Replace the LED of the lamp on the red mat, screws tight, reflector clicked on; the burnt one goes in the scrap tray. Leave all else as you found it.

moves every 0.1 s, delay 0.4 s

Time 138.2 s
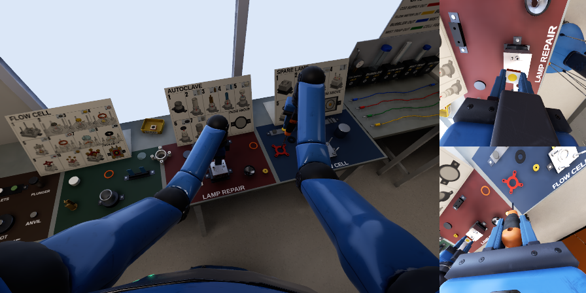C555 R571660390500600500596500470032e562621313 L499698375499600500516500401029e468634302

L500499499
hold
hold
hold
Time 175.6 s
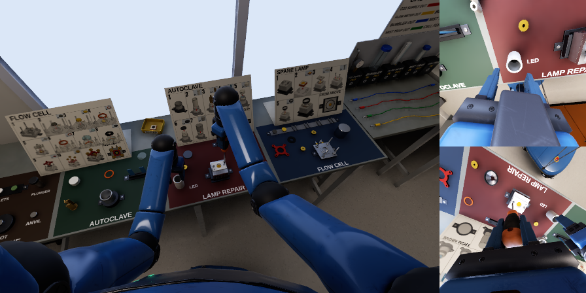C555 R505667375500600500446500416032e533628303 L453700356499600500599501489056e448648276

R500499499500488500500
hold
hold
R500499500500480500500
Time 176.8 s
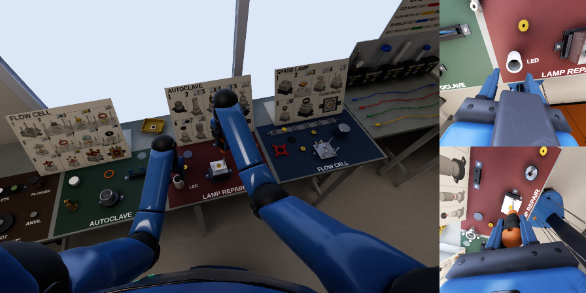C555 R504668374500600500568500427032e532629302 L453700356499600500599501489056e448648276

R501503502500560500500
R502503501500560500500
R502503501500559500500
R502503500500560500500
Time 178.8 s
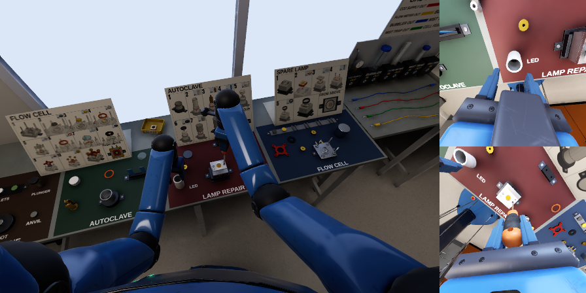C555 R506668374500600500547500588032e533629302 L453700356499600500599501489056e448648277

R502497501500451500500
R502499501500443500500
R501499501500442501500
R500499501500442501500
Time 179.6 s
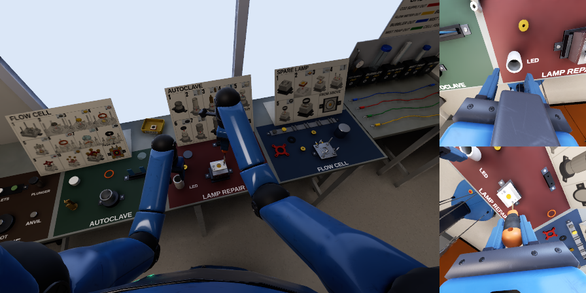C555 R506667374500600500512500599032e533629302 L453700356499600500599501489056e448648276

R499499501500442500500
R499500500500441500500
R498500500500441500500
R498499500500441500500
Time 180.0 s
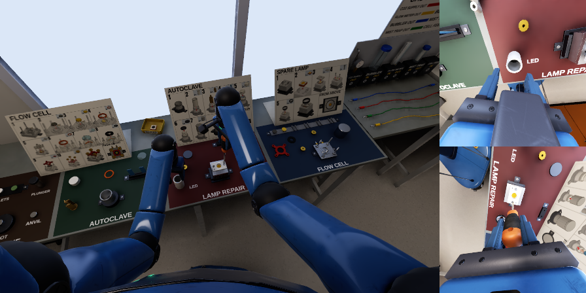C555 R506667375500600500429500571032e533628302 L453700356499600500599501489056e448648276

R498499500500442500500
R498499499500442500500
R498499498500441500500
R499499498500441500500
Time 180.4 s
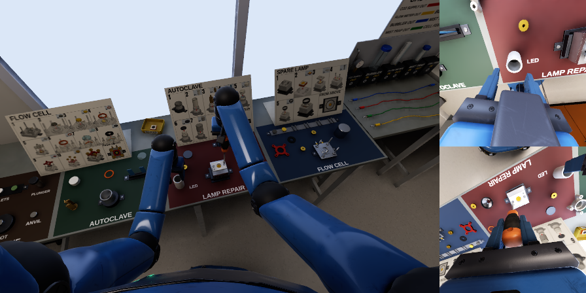C555 R505667375500600500401500489032e533628303 L453700356499600500599501489056e448648276

R499500498499441500500
R499500498499441500500
R499499498500445500500
R500499498501466500500
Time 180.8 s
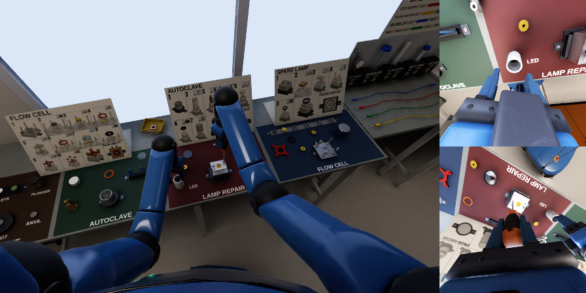C555 R505667375500600500446500416032e532628302 L453700356499600500599501489056e448648276

hold
R500500500500498500500
hold
hold
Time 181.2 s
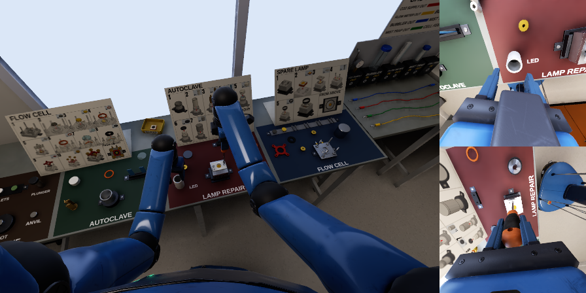C555 R504667374500600499530499405032e532628302 L453700356499600500599501489056e448648276

R501499499500480501500
R501500498500463501500
R501504498500474500500
R500507499500496500500
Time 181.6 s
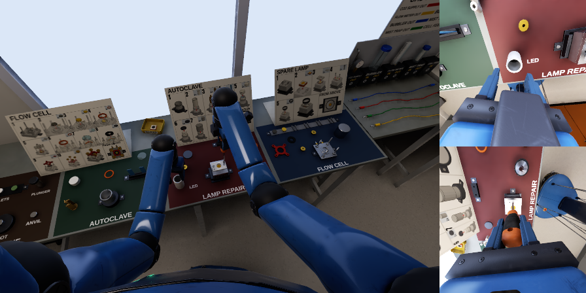C555 R504667374501600500540500408032e532628302 L453700356499600500599501489056e448648276

R500506500500524500500
R500504501500547500500
R500503502499557500500
R500503503499559500500
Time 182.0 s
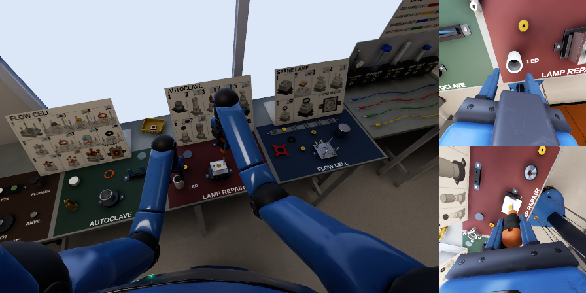C555 R505668374500600500569500428032e533629302 L453700356499600500599501489056e448648276

R501503502499559500500
R501503501500560500500
R502503501500561500500
R502503501500561500500
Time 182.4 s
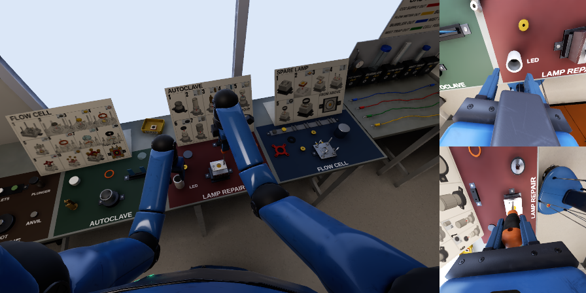C555 R505668375500600500518500402032e533629302 L453700356499600500599501489056e448648277

R502503500500561500500
R502503500500561500500
R502503500500561500500
R502503499500557501500
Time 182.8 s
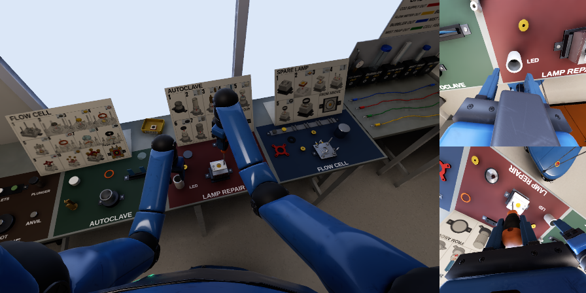C555 R505668375500600500435500424032e533628303 L453700356499600500599501489056e448648277

R502503499500536501500
R501503500500515501500
hold
hold
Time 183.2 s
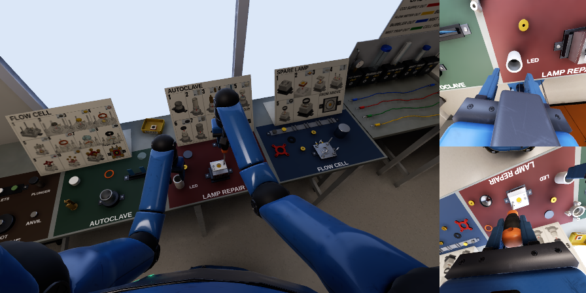C555 R506668375500600500400500502032e533628303 L453700356499600500599501489056e448648277

R500496500499499500500
R500490501500491500500
R498489500500472500500
R497495499500455500500
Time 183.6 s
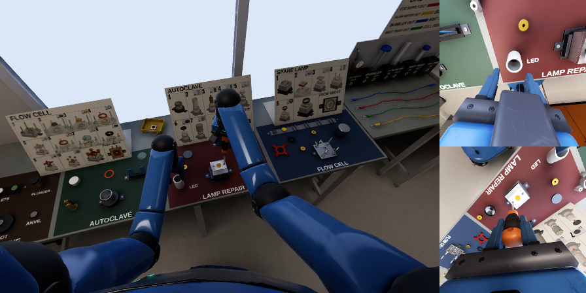C555 R506668375500600500405500531032e533629302 L453700356499600500599501489056e448648277

R495499498500449500500
R494499498500447500500
R492499499500447500500
R491499498500447500500
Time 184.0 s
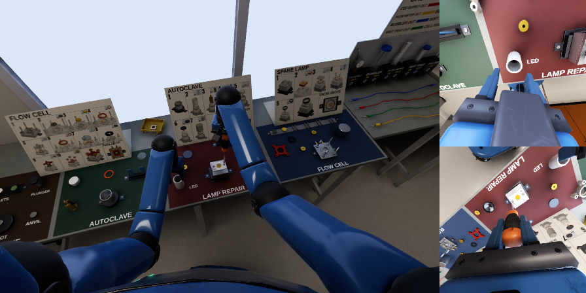C555 R506666375500600500401500511032e533628302 L453700356499600500599501489056e448648276

R491500497500447500500
R491499496500447501500
R491499496501447501500
R491499496501447500500
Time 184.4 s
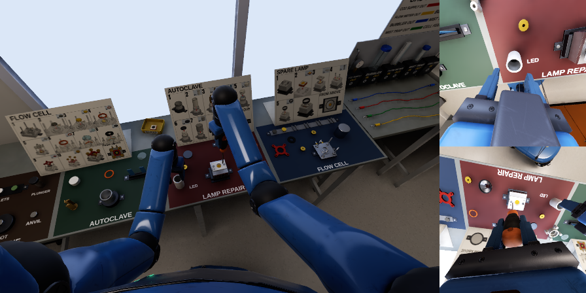C555 R503666375500600500423500437032e532627303 L453700356499600500599501489056e448648276

R491499496500447500500
R491499496500447500500
R493500496500446500500
R494500496500446501500
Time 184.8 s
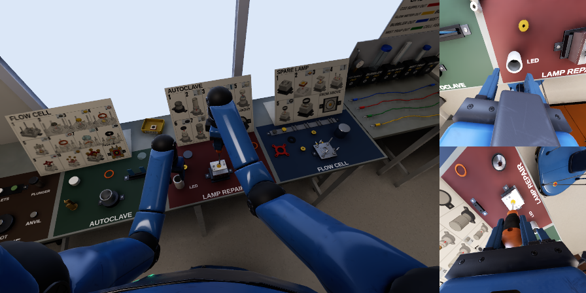C555 R499666373499600500493500400032e530627302 L453700356499600500599501489056e448648276

R495499497500447501500
R497499497501447500500
R498499498501447500500
R499499498500451501500
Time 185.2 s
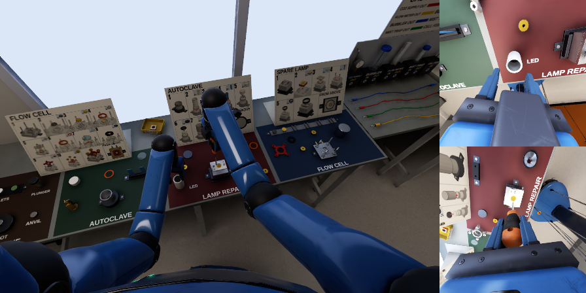C555 R496666371500600500568500426032e528627302 L453700356499600500599501489056e448648276

R500499499500470501500
R501500500500490500500
hold
hold
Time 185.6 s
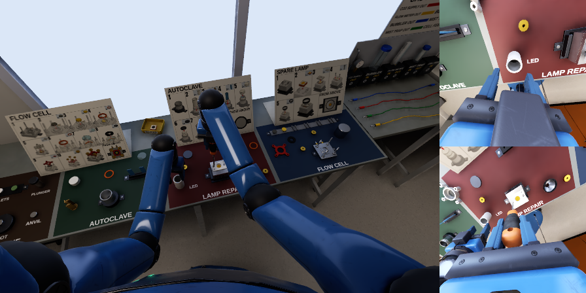C555 R494666370500600500600500499032e527627301 L453700356499600500599501489056e448648276

R499500500500499500500
R499502500501499499500
R500505499501499499500
R500508499500504500500
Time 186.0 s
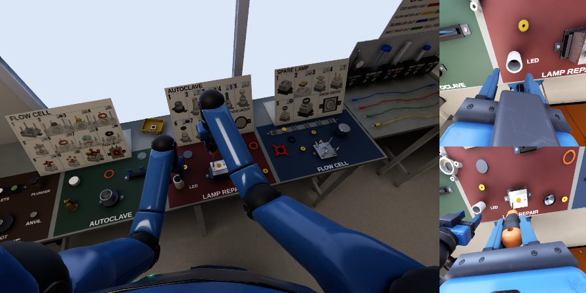C555 R494666370500600500597501526032e528628301 L453700356499600500599501489056e448648276

R499506500500525500500
R499503500500547500500
R498503501500557500500
R498503502500559500500
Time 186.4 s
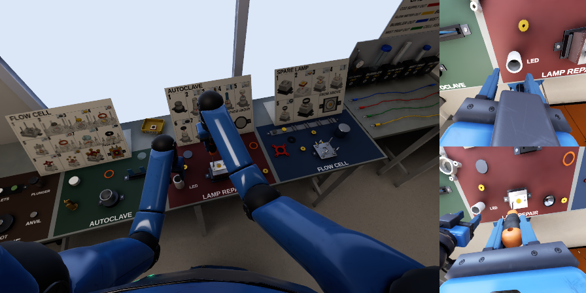C555 R494667370500600500596499527032e527628300 L453700356499600500599501489056e448648276

R499503502500559500500
R499503502500559501500
R500503502501560500500
R500503502501560500500
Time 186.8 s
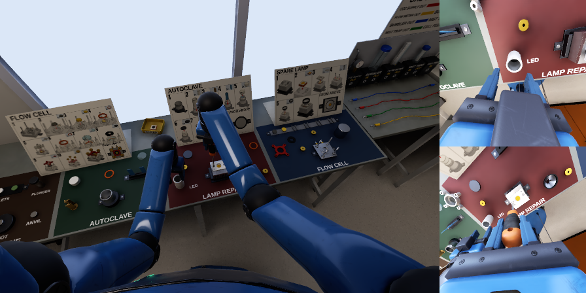C555 R493668371501600500595500469032e527627301 L453700356499600500599501489056e448648277

R500503502500559500500
R501503502500559500500
R501503502500560500500
R502503501501560501500
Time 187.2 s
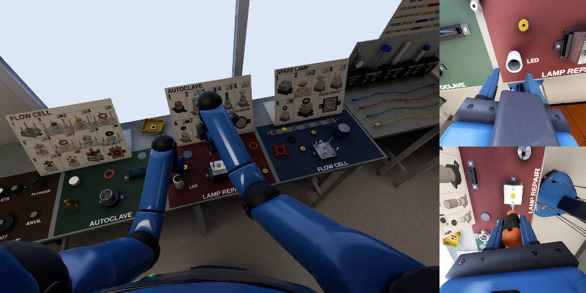C555 R493668372501600500535500406032e527627302 L453700356499600500599501489056e448648277

R502503501501559500500
R502503501501559500500
R502503500501559500500
R502503500501560500500
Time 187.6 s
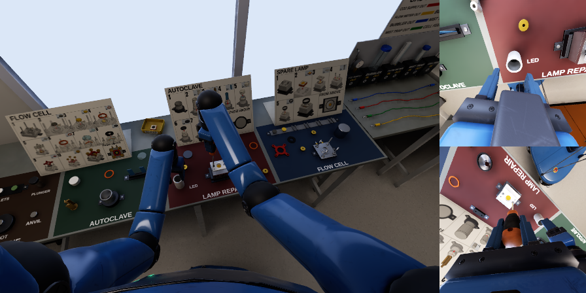C555 R493668372501600500448500415032e527626302 L453700356499600500599501489056e448648277

R502503500500560501500
R502503499500559501500
R501503498501559500500
R501503498501559500500
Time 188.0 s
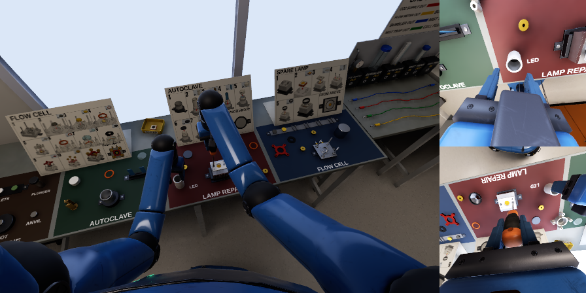C555 R494668373501600500401501487032e527626302 L453700356499600500599501489056e448648277

R500503498500560500500
R500503498500560500500
R499503498500559500500
R499503498500559500500
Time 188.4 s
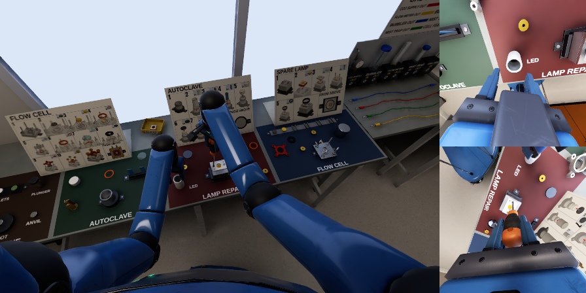C555 R494668372500600500428500570032e528627302 L453700356499600500599501489056e448648277

R499503498500560500500
R499503498500556500500
R499503499500538500500
R499503500500519500500
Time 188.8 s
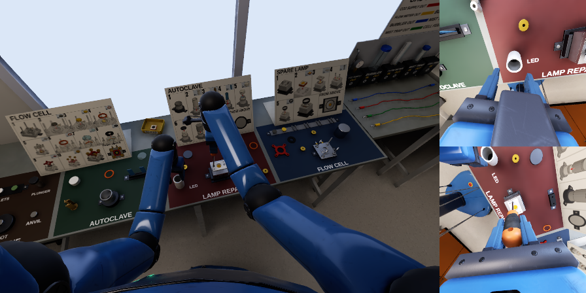C555 R495668371500600500510500600032e528628301 L453700356499600500599501489056e448648277

R500503500500508500500
hold
hold
R500499500500495500500
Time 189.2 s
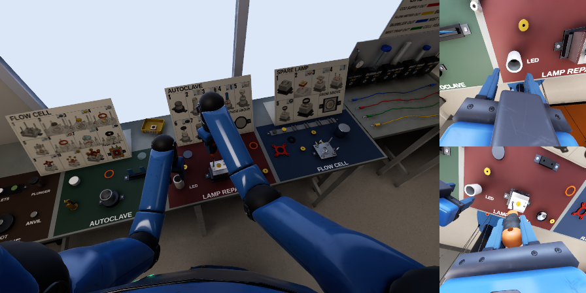C555 R494668371500600500576500565032e528628301 L453700356499600500599501489056e448648277

R500495500500487500500
R501494500500469500500
R501496501500451500500
R502499501500443500500
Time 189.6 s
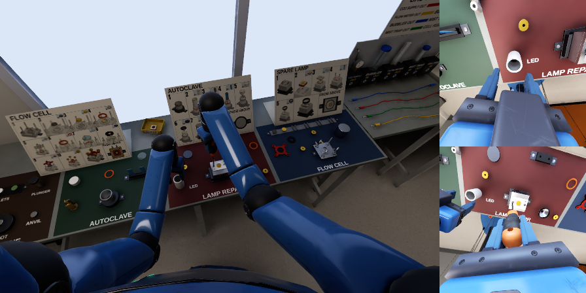C555 R494668371500600500580500560032e528628301 L453700356499600500599501489056e448648277

R501499501500442500500
R501499501500442500500
R500499502500441500500
R500500502500441500500
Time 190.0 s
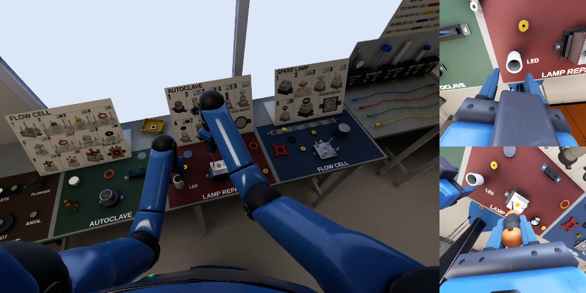C555 R494666371500600500545500589032e528628301 L453700356499600500599501489056e448648276

R499500502500442500500
R499499501500442500500
R498499501500442500500
R498499500500441500500
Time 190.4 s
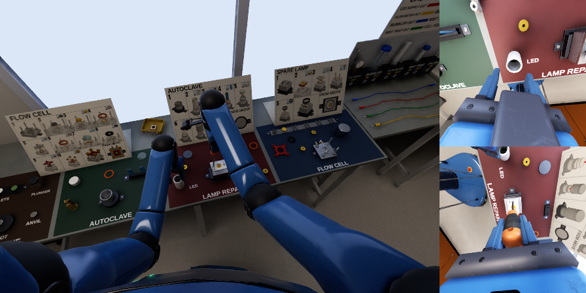C555 R495666371500600500459500591032e528627301 L453700356499600500599501489056e448648276

R498499500500441500500
R498500500500441500500
R498500500500441499500
R498500499500442499500
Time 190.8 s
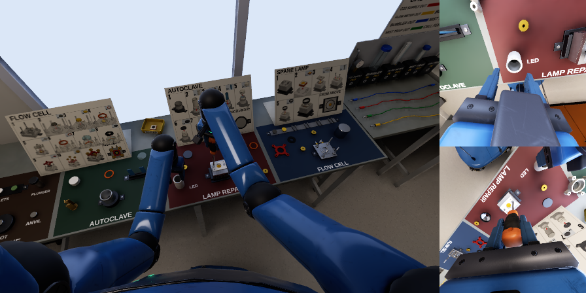C555 R494666372500600501403500525032e528627302 L453700356499600500599501489056e448648276

R499499498500442500500
R499499498500441500500
R499499498500441500500
R499500498500442500500
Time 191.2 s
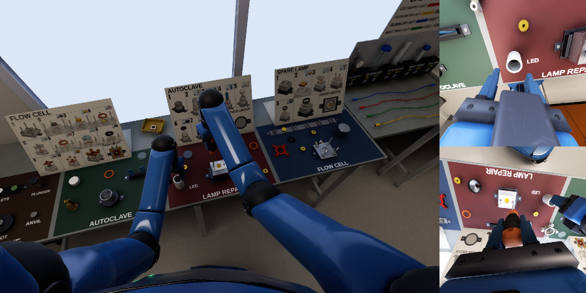C555 R493666372500600500420500440032e527626302 L453700356499600500599501489056e448648276

R500500498500446500500
R500500498500466500500
R500499499500488500500
hold
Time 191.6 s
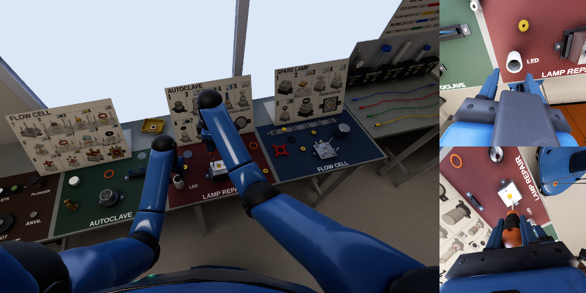C555 R493666372500600500497500400032e527626302 L453700356499600500599501489056e448648276

hold
R501499499500480500500
R502500499499463500500
R501504499499474500500
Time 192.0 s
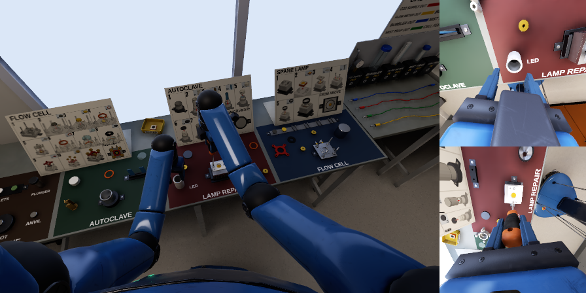C555 R493666371500600500548500412032e527627301 L453700356499600500599501489056e448648276

R500507500500495500500
R500506501501524500500
R500503501500547500500
R500503502500557500500
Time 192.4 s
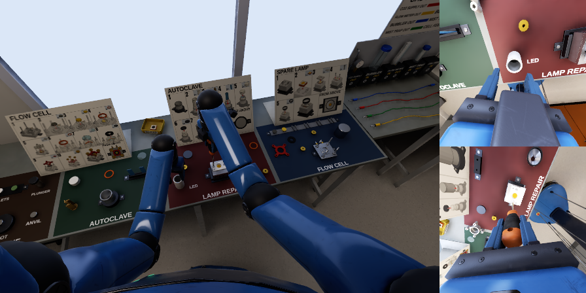C555 R493666371500600500570500429032e527627301 L453700356499600500599501489056e448648276

R500503502500560500500
R501503502500560500500
R501503502500560500500
R502503502500560500500
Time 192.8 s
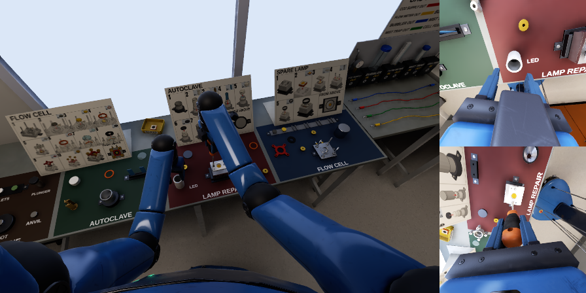C555 R493668372500600500548500412032e527627302 L453700356499600500599501489056e448648277

R502503501500560500500
R502503500500559500500
R502503500500560499500
R502503500500560499500
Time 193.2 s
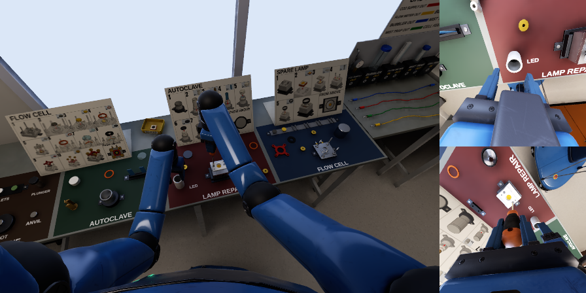C555 R493668372500600500461500408032e527626302 L453700356499600500599501489056e448648276

R502503499500560500500
R502503499500560500500
R501503498500560500500
R501503498500560499500
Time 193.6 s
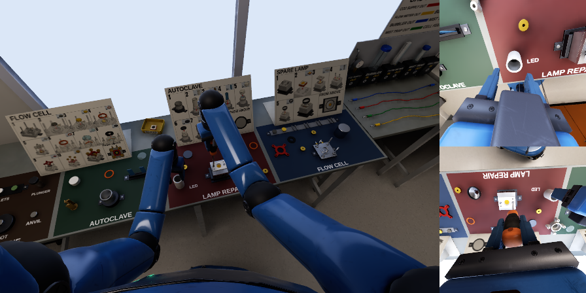C555 R494668373500600500404500473032e527626302 L453700356499600500599501489056e448648277

R501503498500560499500
R500503498500559500500
R500503498500560500500
R499503498500560500500
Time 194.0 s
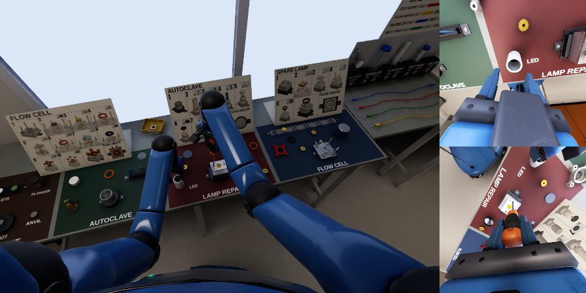C555 R495668372500600500419500559032e528627302 L453700356499600500599501489056e448648277

R499503498500559500500
R498503499500559500500
R498502499500555500500
R499498499
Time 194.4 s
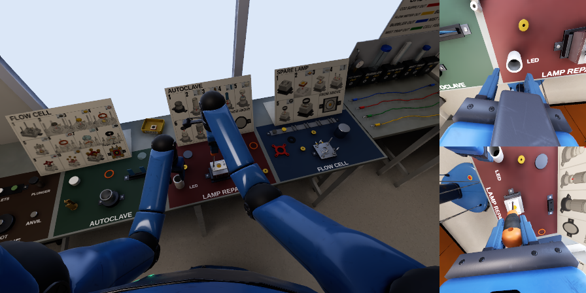C555 R495668371500600500496500600032e528627301 L453700356499600500599501489056e448648277

R500494500500500500500
R501494501500472500500
R501497501500451500500
R501499500500443500500
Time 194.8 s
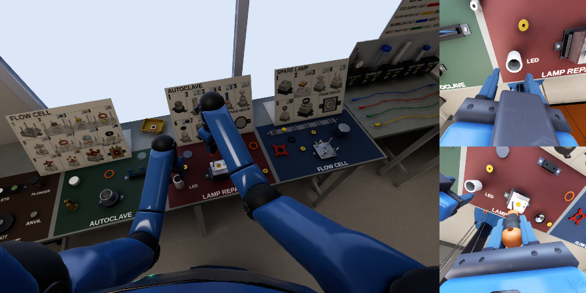C555 R494668371500600500573500568032e528628301 L453700356499600500599501489056e448648277

R501499501500442500500
R501499501500442500500
R500499502500442501500
R500500502500441501500
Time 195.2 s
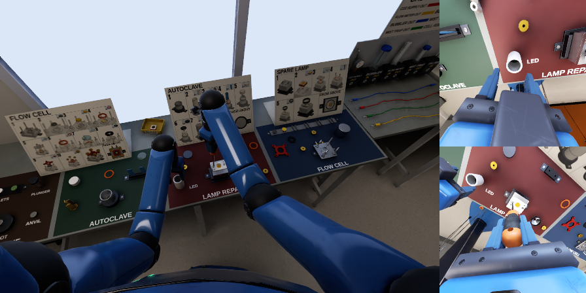C555 R494667371500600500546500589032e528627301 L453700356499600500599501489056e448648276

R499500501500441500500
R499499501500442500500
R499499501500441500500
R499500500500441500500
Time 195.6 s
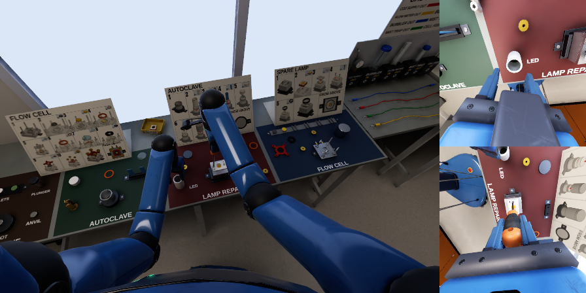C555 R495666371500600500460500592032e528627301 L453700356499600500599501489056e448648276

R498500500500441500500
R498499500500442500500
R498499500500442500500
R498500499500441500500
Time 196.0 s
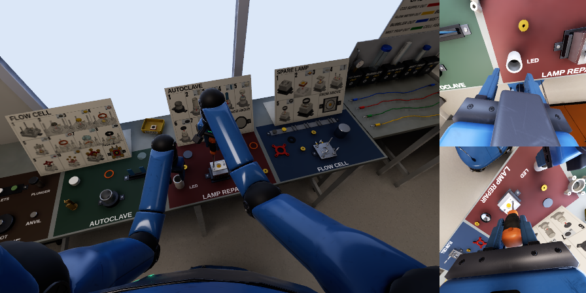C555 R494666372500600500403500526032e528627302 L453700356499600500599501489056e448648276

R499500498500441500500
R499499498500442500500
R499499498500441501500
R499499498500441501500
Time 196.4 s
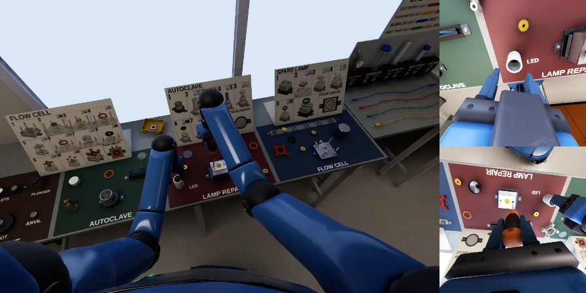C555 R494666372500600500419500441032e527626302 L453700356499600500599501489056e448648276

R500500498500446500500
R500500499500466500500
hold
hold
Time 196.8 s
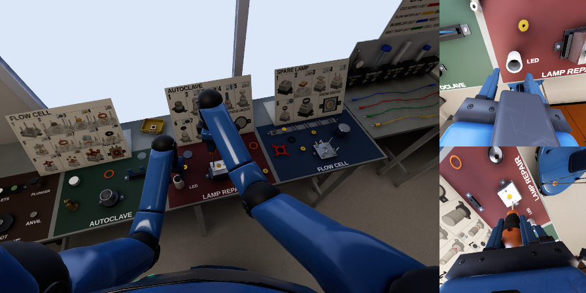C555 R493666372500600500497500400032e527626302 L453700356499600500599501489056e448648276

R501499500500500500500
hold
hold
R500499498500480500500
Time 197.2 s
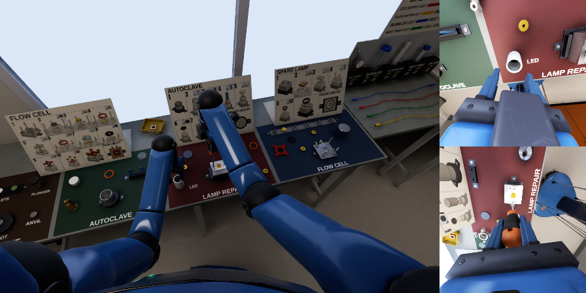C555 R493667371500600500547500412032e527627302 L453700356499600500599501489056e448648276

R499500497501462500500
R499504498501473500500
R500507500500495500500
R500505501500523500500
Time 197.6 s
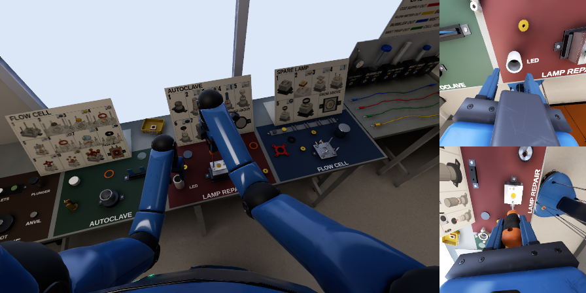C555 R493666371500600500547500412032e527627302 L453700356499600500599501489056e448648276

R500504501500547500500
R500503502500558500500
R500503502500560500500
R500503502500560500500
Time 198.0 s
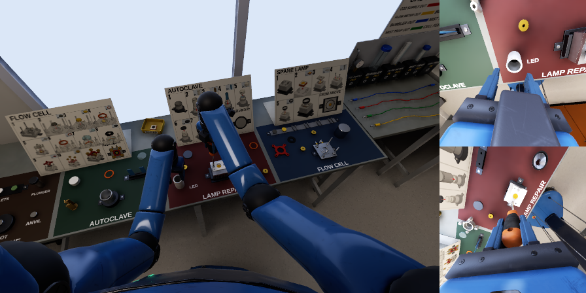C555 R493668371500600500574500433032e527627301 L453700356499600500599501489056e448648276

R501503502500559500500
R502503501500559500500
R502503501500560500500
R502503501500560500500
